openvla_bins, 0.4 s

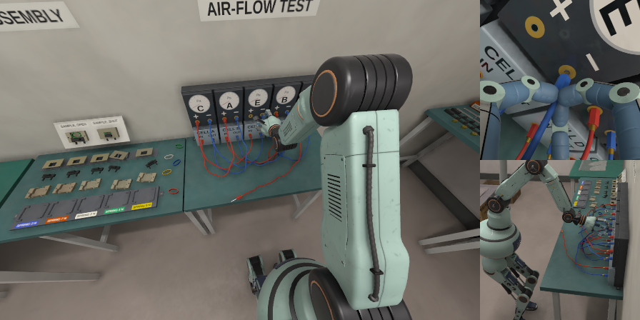R 121 -207 807, -18 -54 82, 86 -49 -14, 3, tips 0 -11 133, 5 3 131, -10 6 133. Base. Head -10 54. Camera 693, 0 -59 -81

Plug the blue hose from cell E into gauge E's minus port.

126 118 136 128 128 128 0 128 129 126 126 126 126 130 127 126 128 128 128 128 128
